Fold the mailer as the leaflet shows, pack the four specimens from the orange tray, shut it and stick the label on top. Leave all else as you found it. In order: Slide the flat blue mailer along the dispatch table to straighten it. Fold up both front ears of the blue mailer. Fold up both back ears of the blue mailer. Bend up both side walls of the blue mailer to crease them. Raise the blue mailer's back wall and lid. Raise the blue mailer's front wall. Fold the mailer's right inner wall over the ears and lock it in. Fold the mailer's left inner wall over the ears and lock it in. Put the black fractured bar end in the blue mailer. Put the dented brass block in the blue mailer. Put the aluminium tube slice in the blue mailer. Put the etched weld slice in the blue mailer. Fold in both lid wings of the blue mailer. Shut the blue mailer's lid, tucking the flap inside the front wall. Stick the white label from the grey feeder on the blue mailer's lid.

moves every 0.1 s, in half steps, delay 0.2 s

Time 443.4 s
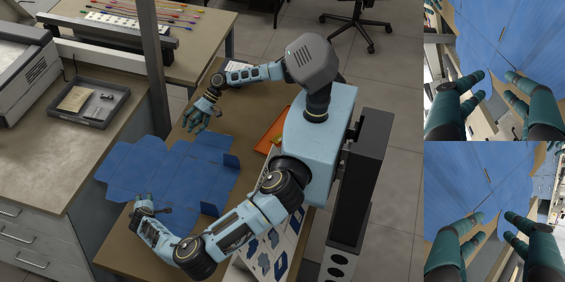C547 R460861607443567453447426459029t518477631i519523631m481523631r481477631e560795612 L424860508486567573514574434030t518523631i519477631m481477631r481523631e479788418

hold
hold
hold
hold
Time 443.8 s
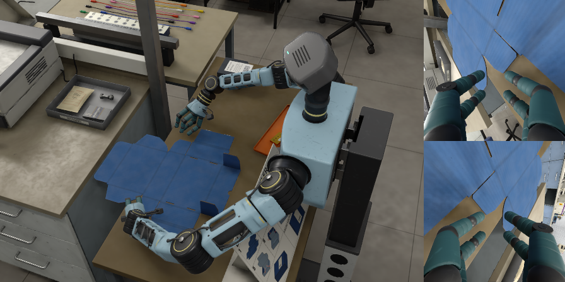C547 R456864610441568457444427461029t518477631i519523631m481523631r481477631e555796609 L419864508482568571517573434030t518523631i519477631m481477631r481523631e478790422

R500502500 L500516500500498500500
R501508497 L500530500499496498500
R502522493 L504534505
R500534489 L506528510
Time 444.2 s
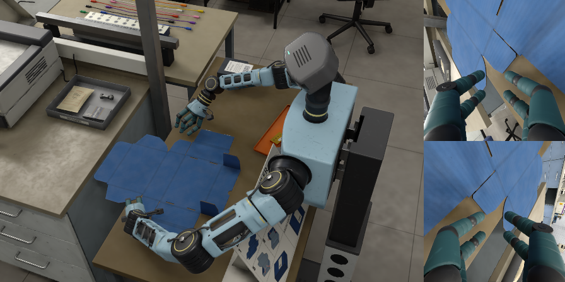C547 R455865610440568458444427461029t518477631i519523631m481523631r481477631e555797609 L419867509481568571518573434030t518523631i519477631m481477631r481523631e478791423

R499528486 L507516512
R496516484 L506506515
R496504484 L505502513
R498500484 L508500514
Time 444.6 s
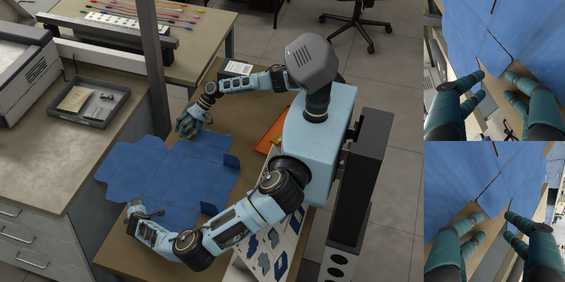C547 R455869608440568458444427461029t518477631i519523631m481523631r481477631e553799606 L419869510481568570519573434029t518523631i519477631m481477631r481522631e479794426

R498498484t500499500 L508500514t500500501
R496496484 L508498514
R496490484 L508492514t501500501
R497486486t502501500 L508486514
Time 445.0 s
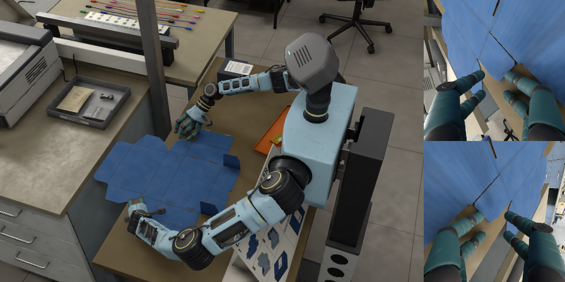C547 R454869606441569458444427460032t517475631i519523631m481523631r481477631e553799606 L420869512481569570518573434031t517524631i519477631m481477631r481523631e478793426

R497488488 L507488512t502498500
R498490490499502503500t502505500 Lt502496500
Rt502508499 L506494509503500501500t502493499
Rt502510499 Lt502491499
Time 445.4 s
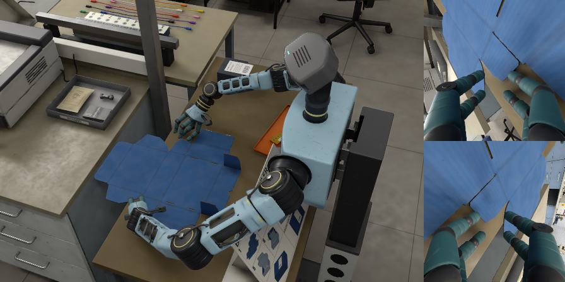C547 R454868606441569459444428460036t518470632i519523631m481523631r481477631e554798607 L420868513481569570518572433035t518529632i519477631m481477631r481523631e478792426

Rt502511498 Lt502490498
R498498490t501512498 Lt502489498
Rt501513498 Lt501488497
Rt501513498 Lt501487497
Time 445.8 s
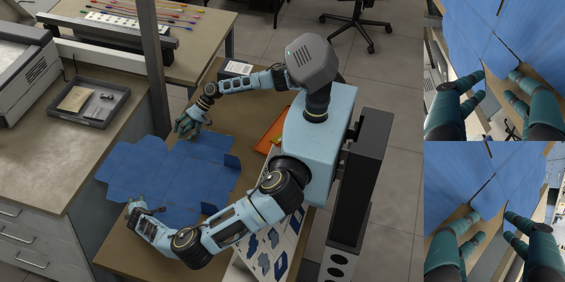C547 R454867606440569459444428459035t519472632i519523631m481523631r481477631e554798608 L420868512480569569517572433035t519528632i519477631m481477631r481523631e478792426

Rt501513498 Lt501487497
R497490486t501513497 L507488512t501487497
R496480484 L508478514t501487497
R494466479t501513497e503484512 L510466520t501487498
